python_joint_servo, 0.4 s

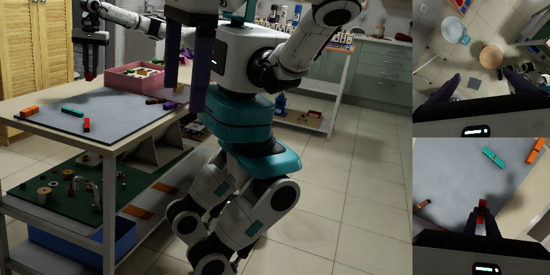R joints 85 70 -69 92 -92 106 -47, 453 -439 123, 1 0 -100, 93 -37 1, 21. L joints -13 132 22 74 129 -103 2, 405 472 324, 0 0 -100, 0 -100 0, 128. Torso joints 255. Base. Camera 629 1069 508, -39 -84 -38, -92 38 10
right.servo_j([1.485, 1.215, -1.202, 1.597, -1.599, 1.852, -0.817])
right.gripper.move(0.021)
left.servo_j([-0.229, 2.298, 0.381, 1.300, 2.246, -1.804, 0.040])
left.gripper.move(0.128)
torso.move(0.255)
base.move(0.000, 0.000, 0.000)

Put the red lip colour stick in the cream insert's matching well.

right.servo_j([1.447, 1.489, -1.170, 1.681, -1.546, 1.849, -0.896])
right.gripper.move(0.017)
left.servo_j([-0.228, 2.298, 0.381, 1.301, 2.246, -1.803, 0.040])
